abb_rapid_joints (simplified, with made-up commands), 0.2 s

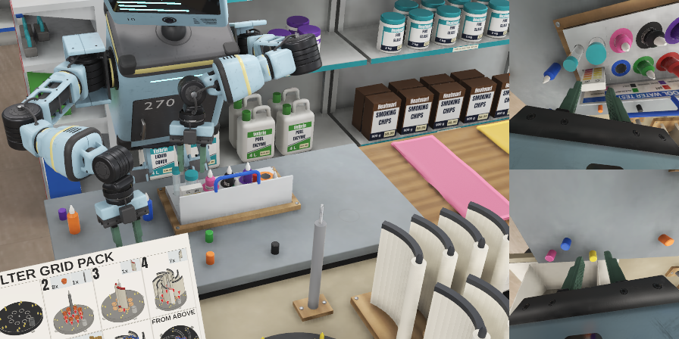R joints 120 39 -89 79 -95 80 -152, 647 -256 97, 21 6 -98, -21 98 1, 37. L joints 141 10 -101 109 94 -73 75, 430 -41 139, 22 -10 -97, 40 92 0, 45. Torso joints 375. Base. Camera 1914 -425 1142, -78 30 -55, 34 94 2
T_ROB_R: MoveAbsJ [120.1,39.3,-88.6,78.9,-95.2,80.4,-152.2], v10, fine, tool0;
T_ROB_R: g_MoveTo 37.4;
T_ROB_L: MoveAbsJ [140.5,10.1,-100.7,109.2,93.9,-73.2,75.2], v10, fine, tool0;
T_ROB_L: g_MoveTo 44.6;
Set_torso [374.8];
Set_base [0.0,0.0,0.0];

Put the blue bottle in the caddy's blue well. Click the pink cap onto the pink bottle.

T_ROB_R: MoveAbsJ [118.6,39.6,-89.2,70.7,-95.6,79.0,-155.7], v300, fine, tool0;
T_ROB_L: MoveAbsJ [138.5,1.7,-100.6,101.7,91.8,-71.7,74.5], v300, fine, tool0;
Set_torso [375.8];
